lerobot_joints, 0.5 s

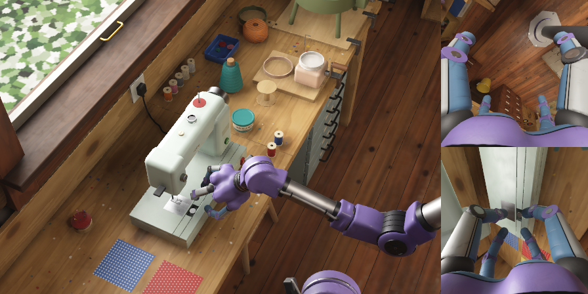R joints 27 -9 81 10 -80 -105, 799 -201 135, 65 -5 -76, -47 75 -46, 49, tips 0 -33 179, 35 0 179, 0 35 179, -35 -1 179. L joints 24 139 127 -69 103 -99, 329 363 553, 0 0 -100, 0 -100 0, 195, tips 0 110 179, 110 0 179, 0 -110 179, -110 0 179. Camera 302 776 1629, 27 -60 -76, -92 -38 -3
{"right_j1.pos": 27.4, "right_j2.pos": -8.8, "right_j3.pos": 80.7, "right_j4.pos": 10.3, "right_j5.pos": -80.5, "right_j6.pos": -105.3, "right_grip.pos": 25, "right_thumb_x.pos": 0.0, "right_thumb_y.pos": -33.4, "right_thumb_z.pos": 178.7, "right_index_x.pos": 34.9, "right_index_y.pos": -0.1, "right_index_z.pos": 179.3, "right_middle_x.pos": -0.1, "right_middle_y.pos": 34.7, "right_middle_z.pos": 178.9, "right_ring_x.pos": -34.8, "right_ring_y.pos": -0.6, "right_ring_z.pos": 178.9, "left_j1.pos": 24.2, "left_j2.pos": 139.0, "left_j3.pos": 126.8, "left_j4.pos": -68.9, "left_j5.pos": 102.8, "left_j6.pos": -98.8, "left_grip.pos": 100, "left_thumb_x.pos": 0.0, "left_thumb_y.pos": 109.8, "left_thumb_z.pos": 178.8, "left_index_x.pos": 109.9, "left_index_y.pos": 0.0, "left_index_z.pos": 178.8, "left_middle_x.pos": 0.0, "left_middle_y.pos": -109.9, "left_middle_z.pos": 178.8, "left_ring_x.pos": -109.9, "left_ring_y.pos": 0.0, "left_ring_z.pos": 178.8}

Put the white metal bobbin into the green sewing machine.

{"right_j1.pos": 23.3, "right_j2.pos": -7.7, "right_j3.pos": 91.1, "right_j4.pos": 15.1, "right_j5.pos": -88.7, "right_j6.pos": -104.3, "right_grip.pos": 25, "right_thumb_x.pos": 0.0, "right_thumb_y.pos": -33.5, "right_thumb_z.pos": 178.7, "right_index_x.pos": 34.3, "right_index_y.pos": -0.1, "right_index_z.pos": 179.1, "right_middle_x.pos": 0.0, "right_middle_y.pos": 33.8, "right_middle_z.pos": 178.7, "right_ring_x.pos": -34.1, "right_ring_y.pos": -0.2, "right_ring_z.pos": 179.0, "left_j1.pos": 24.2, "left_j2.pos": 139.2, "left_j3.pos": 126.8, "left_j4.pos": -68.8, "left_j5.pos": 102.7, "left_j6.pos": -98.9, "left_grip.pos": 100, "left_thumb_x.pos": 0.0, "left_thumb_y.pos": 109.8, "left_thumb_z.pos": 178.8, "left_index_x.pos": 109.9, "left_index_y.pos": 0.0, "left_index_z.pos": 178.8, "left_middle_x.pos": 0.0, "left_middle_y.pos": -109.9, "left_middle_z.pos": 178.8, "left_ring_x.pos": -109.9, "left_ring_y.pos": 0.0, "left_ring_z.pos": 178.8}
